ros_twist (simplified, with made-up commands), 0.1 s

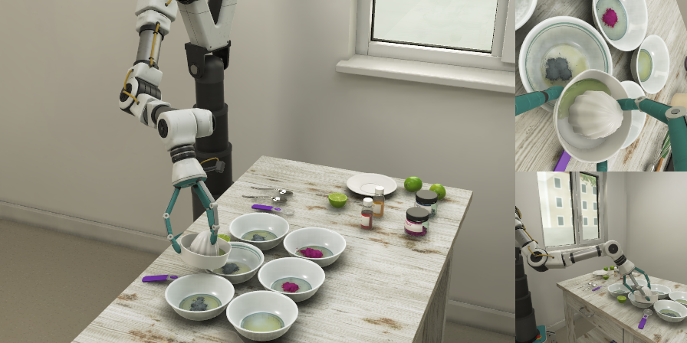R 668 -674 105, 55 -22 -80, 35 -81 47, 90, tips 0 -62 199, 22 15 199, -56 34 199. Camera 1860 -1783 1064, -61 66 -43, 74 67 -1

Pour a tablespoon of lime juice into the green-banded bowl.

twist: {linear: {x: 0.010, y: 0.021, z: 0.008}, angular: {x: -0.49, y: 0.17, z: -0.03}}
gripper: {position: 0.075}
thumb: {thumb_x: 0.000, thumb_y: 0.000, thumb_z: 0.000}
index: {index_x: 0.000, index_y: 0.000, index_z: 0.000}
middle: {middle_x: 0.000, middle_y: 0.000, middle_z: 0.000}
